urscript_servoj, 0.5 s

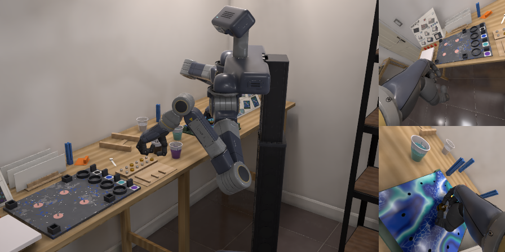R joints 51 83 119 88 -59 -89 -142, 180 -575 44, 0 0 -100, 99 -11 0, 10, tips 18 29 106, 18 63 108, 7 45 62, -10 43 56, -22 42 51. L joints 98 56 -47 127 74 -105 7, 322 379 274, 0 0 -100, -100 0 0, 15, tips 17 -26 107, 17 -68 108, 6 -44 74, -10 -40 66, -21 -39 60. Torso joints 620. Base. Camera 24 1741 934, 11 -92 -36, -99 -12 0
servoj([0.8827, 1.4551, 2.0792, 1.5347, -1.0214, -1.5566, -2.4809]) # right
rq_move(229) # right
set_thumb([0.018, 0.029, 0.106]) # right
set_index([0.018, 0.063, 0.108]) # right
set_middle([0.007, 0.045, 0.062]) # right
set_ring([-0.010, 0.043, 0.056]) # right
set_little([-0.022, 0.042, 0.051]) # right
servoj([1.7122, 0.9842, -0.8197, 2.2137, 1.2909, -1.8365, 0.1212]) # left
rq_move(215) # left
set_thumb([0.017, -0.026, 0.107]) # left
set_index([0.017, -0.068, 0.108]) # left
set_middle([0.006, -0.044, 0.074]) # left
set_ring([-0.010, -0.040, 0.066]) # left
set_little([-0.021, -0.039, 0.060]) # left
set_torso([0.620])
set_base([0.000, 0.000, 0.0000])

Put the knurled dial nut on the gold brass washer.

servoj([0.5952, 1.5724, 2.2948, 1.9062, -0.4727, -0.9472, -1.9020]) # right
rq_move(255) # right
set_thumb([0.017, 0.035, 0.103]) # right
set_index([0.019, 0.054, 0.104]) # right
set_little([-0.021, 0.041, 0.051]) # right
servoj([1.7129, 0.9826, -0.8211, 2.2141, 1.2893, -1.8358, 0.1200]) # left
set_middle([0.006, -0.044, 0.073]) # left
